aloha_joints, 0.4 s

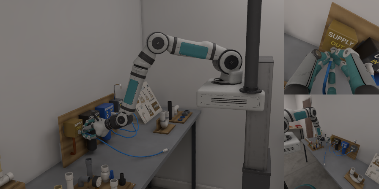R joints -26 67 93 27 -51 113, 753 245 195, 93 7 -37, -13 -86 -49, 9, tips 0 -13 146, 13 -4 142, 7 11 147, -6 10 145, -10 -6 144. Torso joints 937. Base. Camera -102 1436 711, 39 -90 -22, -92 -39 -4
[-0.456, 1.169, 1.630, 0.468, -0.882, 1.964, 0.06, 0.000, -0.013, 0.146, 0.013, -0.004, 0.142, 0.007, 0.011, 0.147, -0.006, 0.010, 0.145, -0.010, -0.006, 0.144, 0.937, 0.000, 0.000, 0.000]

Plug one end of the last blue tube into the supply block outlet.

[-0.473, 1.291, 1.553, 0.469, -1.139, 1.991, 0.00, 0.000, -0.007, 0.143, 0.014, -0.005, 0.142, 0.001, 0.001, 0.141, -0.003, 0.003, 0.141, -0.004, -0.001, 0.141, 0.937, 0.000, 0.000, 0.000]
